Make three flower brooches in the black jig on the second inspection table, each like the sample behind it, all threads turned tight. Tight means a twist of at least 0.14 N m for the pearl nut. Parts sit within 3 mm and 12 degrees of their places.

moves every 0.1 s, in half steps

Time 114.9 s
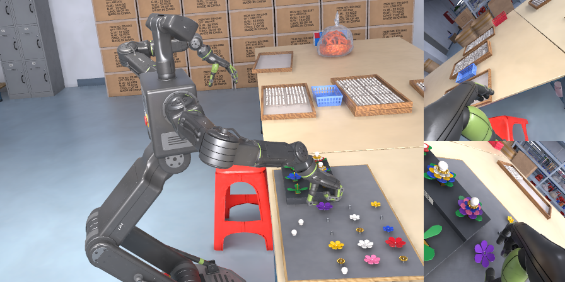C520 R569694609500600500597500522030t516516608i516578608m506543574r490540566l479539560e491619556 L498639810501600499402501480096t515512623i521394624m504394625r487393622l472396602e399597801

R501504504
R502510512
R504516514500498498500
R502520512
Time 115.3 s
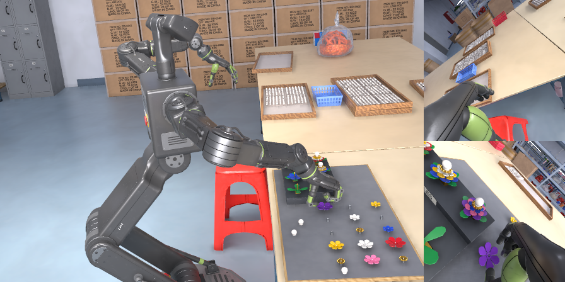C520 R569696611500600500597500523030t516516608i516578608m506543574r490540566l479539560e493619557 L498639810501600499402501480096t515512623i521394624m504394625r487393622l472396602e399597801

R501522508e511508504 Le500498500
R501518504
R500514498
hold
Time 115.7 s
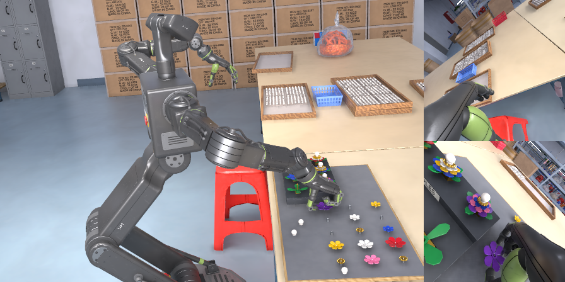C520 R570700612500600500597500523030t516516608i516578608m506543574r490540566l479539560e495620558 L498639810501600499402501480096t515512623i521394624m504394625r487393622l472396602e399597801

hold
Rt500503499i500495500
Rt500504499
Ri500495500
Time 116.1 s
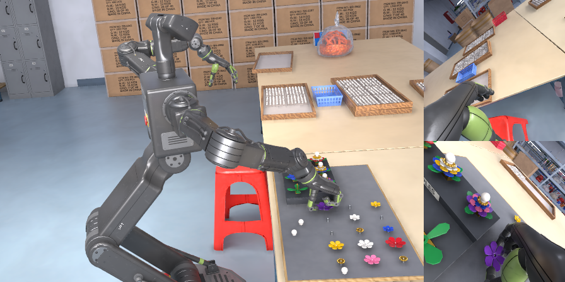C520 R569700612500600500597500523026t516518607i516574608m506543574r490540566l479539560e495620558 L498639810501600499402501480096t515512623i521394624m504394625r487393622l472396602e399597801

Ri500499500
Rt500502499i500498499m500500499r500500499l500500499
Rm500500497r500500497l500500497
Rt500502499i500497499
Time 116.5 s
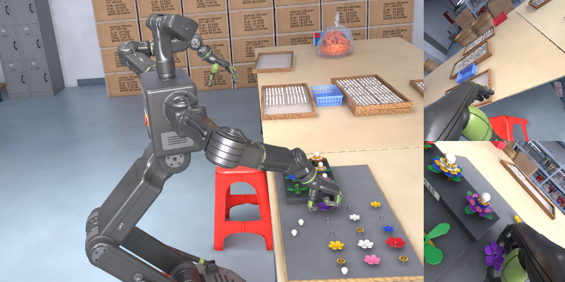C520 R569700612500600500597500523024t516519606i516574608m506543572r490540564l479540558e495620558 L498639810501600499402501480096t515512623i521394624m504394625r487393622l472396602e398597801

Rm500500497r500500497
Rt500502500m500500497r500501498l500500498
Rr500501498
hold
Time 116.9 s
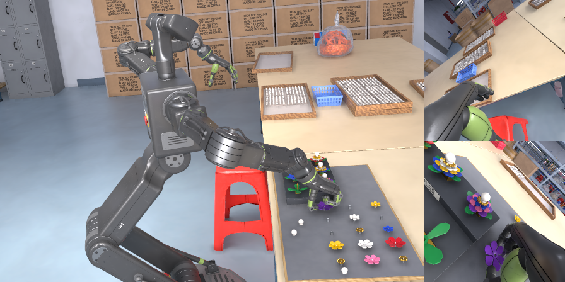C520 R569700612500600500597499523024t517519607i516574608m506543569r490541562l478540556e495620558 L498639810501600499402501480096t515512623i521394624m504394625r487393622l472396602e398597801

R502498500
R502492500
R502484500
R500476500
